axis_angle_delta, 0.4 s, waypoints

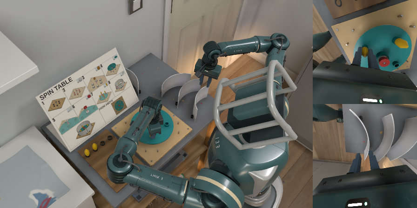R 337 -316 152, 0 0 -100, 99 14 0, 24. L 416 12 76, 0 0 -100, 76 -65 0, 18. Base. Camera 12 646 1282, 31 -52 -80, -84 -54 2

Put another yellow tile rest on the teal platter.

right position: 0.0 0.0 0.0
left position: 0.0 0.0 0.0; gripper: 3.1
base: 0.0 0.0 0.0
